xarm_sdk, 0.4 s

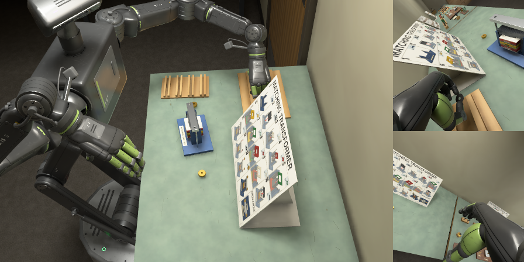R 287 -400 500, 0 0 -100, 100 0 0, 96, tips 15 -12 123, 21 106 124, 4 106 125, -13 107 122, -28 104 102. L 543 234 106, 0 0 -100, -24 97 0, 8, tips 17 -31 106, 18 -63 108, 6 -44 67, -10 -42 59, -22 -41 54. Base. Camera 610 -888 1234, -17 62 -77, 98 19 -6
right.set_servo_cartesian([286.5, -399.7, 499.8, -179.9, -0.1, 90.0])
right.set_gripper_position(850)
right.move_thumb(15.0, -12.1, 123.1)
right.move_index(21.1, 105.7, 124.2)
right.move_middle(4.0, 106.3, 125.3)
right.move_ring(-12.5, 106.7, 121.6)
right.move_little(-28.2, 104.4, 102.2)
left.set_servo_cartesian([543.2, 234.3, 105.9, 179.9, -0.1, -166.2])
left.set_gripper_position(67)
left.move_thumb(17.4, -31.0, 106.3)
left.move_index(17.9, -62.8, 107.5)
left.move_middle(6.4, -44.5, 66.5)
left.move_ring(-10.2, -42.1, 59.1)
left.move_little(-21.6, -40.7, 53.8)
base.move(0.0, 0.0, 0.0)

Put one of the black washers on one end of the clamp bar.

right.set_servo_cartesian([286.4, -399.7, 499.8, -180.0, -0.1, 90.0])
right.move_thumb(14.9, -12.0, 123.1)
right.move_index(21.1, 105.6, 124.3)
left.set_servo_cartesian([474.3, 204.6, 146.7, 180.2, -0.5, -164.0])
left.set_gripper_position(0)
left.move_thumb(17.3, -35.5, 104.4)
left.move_index(18.3, -58.3, 105.6)
left.move_middle(6.4, -44.5, 65.0)
left.move_ring(-10.2, -42.0, 57.8)
left.move_little(-21.4, -40.8, 52.6)
base.move(0.0, -0.1, 0.0)
